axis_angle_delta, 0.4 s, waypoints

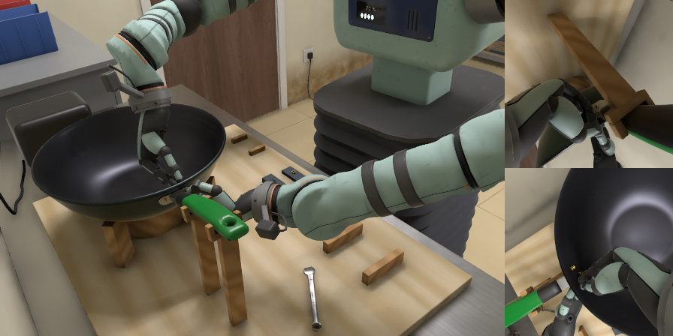R 576 -20 1017, 1 88 -47, 26 -45 -85, 0, tips 10 37 104, 18 41 105, 3 44 106. L 577 -1 1004, 48 -75 47, -14 46 88, 0, tips 14 -29 91, 15 -46 92, 5 -37 62. Base. Camera 832 484 1397, -52 -65 -56, -75 66 -7

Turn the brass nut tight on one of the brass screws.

right position: 0.0 0.0 -0.1; thumb: 0.3 0.5 -0.1; index: -0.1 -0.5 -0.2; middle: 0.1 -0.3 -0.2
left position: -0.1 0.0 0.1; rotation: 0.10 -0.96 0.27 38.4; thumb: 0.1 -0.6 -0.2; index: 0.1 0.4 -0.3; middle: 0.0 0.0 -0.3
base: 0.0 0.0 0.0
